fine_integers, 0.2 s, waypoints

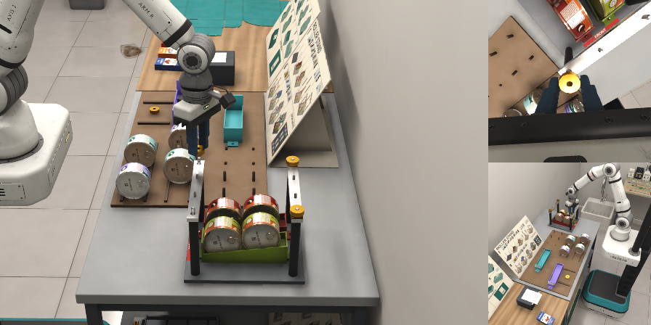R 517 -80 220, -1 0 -100, -56 -83 1, 29. Base. Camera 616 -1439 1044, 0 84 -54, 100 0 1
51747,-8029,21965,30007,-9144,-96,2898,0,0,0

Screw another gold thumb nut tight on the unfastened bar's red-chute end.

51751,-8032,21542,30044,-9225,22,2300,1,0,-1
